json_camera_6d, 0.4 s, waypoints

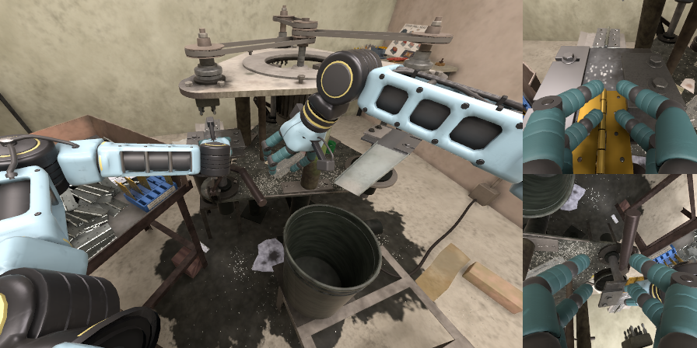R 46 -28 459, -35 49 80, -89 10 -45, 39, tips 19 -28 131, 19 28 131, -19 28 131, -19 -28 131. L -148 -92 659, -20 -27 94, 97 -15 17, 12, tips 19 14 131, 19 -14 131, -19 -15 132, -19 14 131. Base. Head 29 40. Camera 573, 0 -76 -65
{"right": {"position": [0.046, -0.028, 0.459], "rotation": [0.302, 0.866, -0.398, -0.889, 0.104, -0.447], "gripper": 0.039, "thumb": [0.019, -0.028, 0.131], "index": [0.019, 0.028, 0.131], "middle": [-0.019, 0.028, 0.131], "ring": [-0.019, -0.028, 0.131]}, "left": {"position": [-0.148, -0.092, 0.659], "rotation": [-0.097, -0.952, -0.291, 0.974, -0.150, 0.168], "gripper": 0.012, "thumb": [0.019, 0.014, 0.131], "index": [0.019, -0.014, 0.131], "middle": [-0.019, -0.015, 0.132], "ring": [-0.019, 0.014, 0.131]}, "base": [0.000, 0.000, 0.000], "head": [0.499, 0.701]}

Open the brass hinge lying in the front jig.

{"right": {"position": [0.046, -0.028, 0.459], "rotation": [0.302, 0.867, -0.397, -0.888, 0.104, -0.448], "gripper": 0.040, "thumb": [0.019, -0.028, 0.131], "index": [0.019, 0.028, 0.131], "middle": [-0.019, 0.028, 0.131], "ring": [-0.019, -0.028, 0.131]}, "left": {"position": [-0.153, -0.092, 0.652], "rotation": [-0.097, -0.952, -0.290, 0.975, -0.150, 0.167], "gripper": 0.010, "thumb": [0.019, 0.012, 0.131], "index": [0.019, -0.012, 0.131], "middle": [-0.019, -0.014, 0.131], "ring": [-0.019, 0.011, 0.131]}, "base": [0.000, 0.000, 0.000], "head": [0.500, 0.702]}
